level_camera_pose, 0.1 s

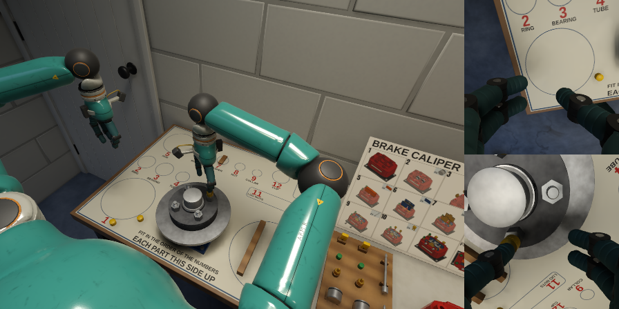R -49 553 498, 0 100 -1, -33 1 94, 52, tips 0 -35 145, 12 34 147, -12 34 146. L -341 499 593, 0 100 0, 76 0 -65, 28, tips 0 23 146, 12 -22 147, -12 -22 147. Base. Camera 710, 3 67 74, 100 -5 0
R488638374500600499467501594052t500500500i500500500m500500500 L415625398500600500576500435028t500500500i500500500m500500500 B500500500

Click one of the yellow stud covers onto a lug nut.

R488642375501600499467501594052t500501501
